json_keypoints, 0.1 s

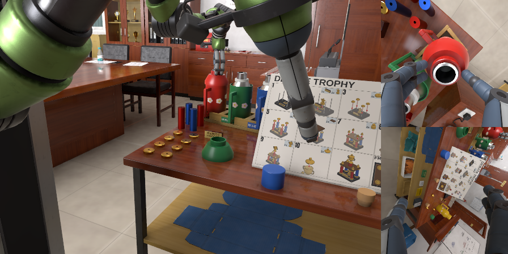R 459 -124 357, 25 76 -60, -28 65 70, 126, tips 0 -75 146, 12 74 147, -12 74 147. L 262 842 222, 1 -1 -100, -30 95 -1, 58, tips 0 38 145, 12 -37 147, -12 -37 146. Base. Camera 420 -489 405, -19 93 -32, 98 21 1
{"right": {"points": [428.2, -214.6, 429.1, 479.6, -171.3, 305.7, 438.0, -76.0, 408.3], "thumb": [0.0, -74.9, 145.6], "index": [11.5, 73.7, 146.7], "middle": [-11.5, 73.7, 146.7]}, "left": {"points": [260.8, 843.7, 341.6, 250.4, 879.4, 221.1, 273.6, 805.2, 222.2], "thumb": [0.0, 38.3, 144.7], "index": [11.5, -36.6, 146.8], "middle": [-11.5, -36.6, 146.5]}, "base": [0.0, 0.0, 0.000]}

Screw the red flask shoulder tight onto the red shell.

{"right": {"points": [428.0, -214.8, 429.1, 479.5, -171.4, 305.8, 437.8, -76.2, 408.4]}, "left": {"points": [260.6, 843.2, 342.5, 231.7, 870.4, 222.3, 290.6, 815.3, 222.8], "thumb": [0.0, 39.3, 145.8], "index": [11.5, -37.7, 146.8], "middle": [-11.5, -37.7, 146.5]}, "base": [0.1, -0.1, 0.000]}
